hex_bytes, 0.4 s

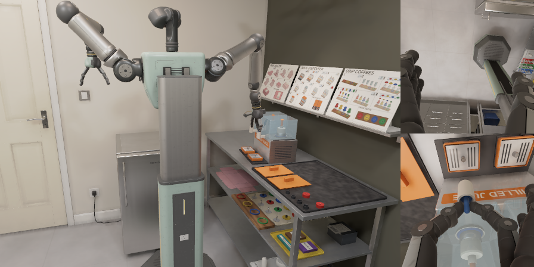R 413 491 1873, 19 98 7, -17 -4 98, 6, tips 0 -13 145, 23 84 142, 0 10 147, -23 83 142. L -624 164 1676, 0 100 0, 96 0 30, 126, tips 0 76 145, 23 -74 147, 0 -74 147, -23 -74 147. Base. Camera 728, 0 27 96, 100 -1 0

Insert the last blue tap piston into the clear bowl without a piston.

800800800800800800D5D80078D80380087B7B68008718068008877B3800800800800800800000800800800800800800800800800800800800800800800
